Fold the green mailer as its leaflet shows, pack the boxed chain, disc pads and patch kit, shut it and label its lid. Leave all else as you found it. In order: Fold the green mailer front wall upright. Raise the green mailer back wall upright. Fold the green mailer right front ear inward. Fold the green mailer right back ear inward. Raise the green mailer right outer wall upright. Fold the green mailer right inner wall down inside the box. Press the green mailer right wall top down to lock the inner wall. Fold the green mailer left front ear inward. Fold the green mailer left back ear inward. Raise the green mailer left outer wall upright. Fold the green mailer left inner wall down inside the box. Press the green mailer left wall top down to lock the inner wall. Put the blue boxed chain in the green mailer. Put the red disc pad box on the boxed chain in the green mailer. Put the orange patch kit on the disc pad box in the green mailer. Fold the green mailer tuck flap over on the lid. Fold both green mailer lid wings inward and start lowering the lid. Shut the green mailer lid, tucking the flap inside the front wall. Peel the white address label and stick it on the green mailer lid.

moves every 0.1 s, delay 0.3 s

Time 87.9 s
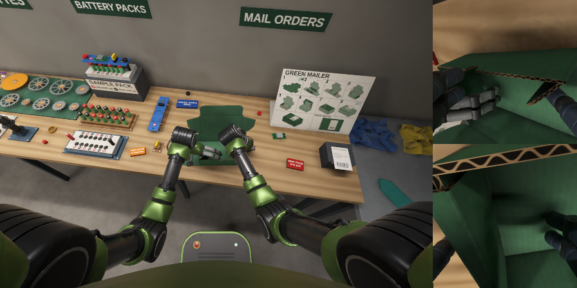C560 R531719363495597526400494503085t500448646i512550646m488551647e548656269 L494706347564577504427560533085t500551645i512449646m488449646e452659256 E500560

L451496536519526504500
L455497545519526504500
L464500547516521503500
L479503547
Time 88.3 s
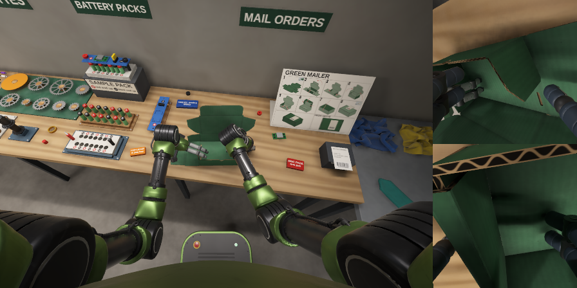C560 R531719363495596526400494503085t500448646i512550647m488551647e548656270 L478706353564577502431555547085t500551645i512449646m488449646e450659257 E500560

L495504544503503501500
L514503531
L528500515
Rt500500499i500509501 L527500495
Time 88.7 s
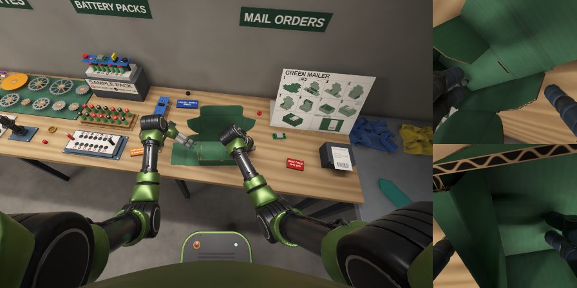C560 R531719363495597526400494503085t500448646i512550646m488551647e548656269 L466706369562579501444543570085t500552645i512449646m488449646e447657268 E500560

L519501480
L512502465
L514501457
Rt500500501 L524500459
